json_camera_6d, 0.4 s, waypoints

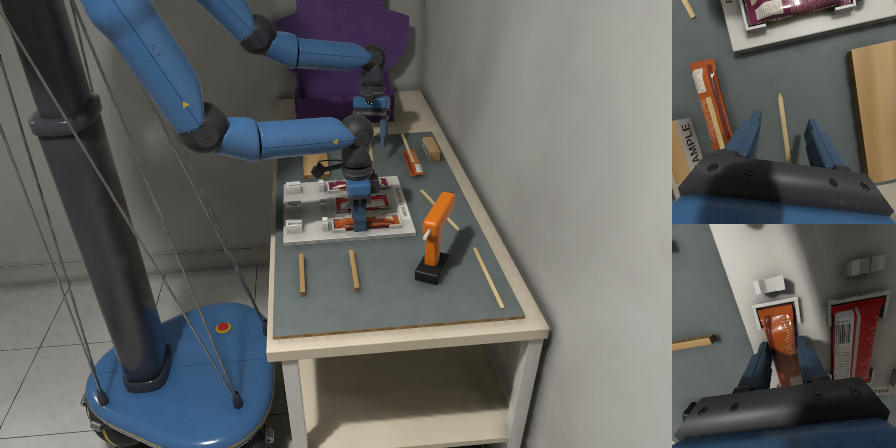R 53 -8 1337, 5 83 55, -7 -55 83, 37. L 98 -232 1614, 0 96 27, -95 -9 31, 61. Base. Camera 772, -4 -83 -55
{"right": {"position": [0.053, -0.008, 1.337], "rotation": [-0.996, 0.082, -0.035, -0.074, -0.549, 0.833], "gripper": 0.037}, "left": {"position": [0.098, -0.232, 1.614], "rotation": [-0.321, 0.257, -0.912, -0.947, -0.087, 0.309], "gripper": 0.061}, "base": [0.000, 0.000, 0.000]}

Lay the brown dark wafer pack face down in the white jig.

{"right": {"position": [0.053, -0.007, 1.338], "rotation": [-0.996, 0.081, -0.035, -0.074, -0.549, 0.832], "gripper": 0.057}, "left": {"position": [0.099, -0.232, 1.614], "rotation": [-0.321, 0.256, -0.912, -0.947, -0.087, 0.309], "gripper": 0.061}, "base": [0.000, 0.000, 0.000]}
